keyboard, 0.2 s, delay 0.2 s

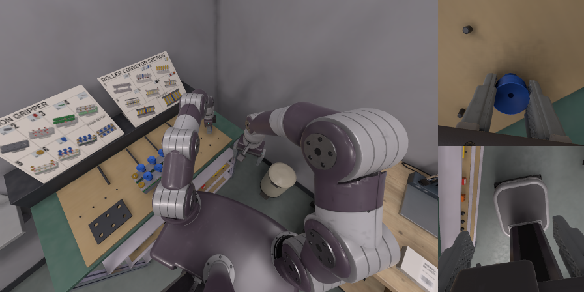R 123 570 317, 0 100 0, 92 0 -38, 94. L -63 742 625, 1 100 -1, -1 1 100, 35. Base. Camera 1632, 0 83 55, 100 0 0

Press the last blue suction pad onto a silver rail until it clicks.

L> a11 r26 s16 x10
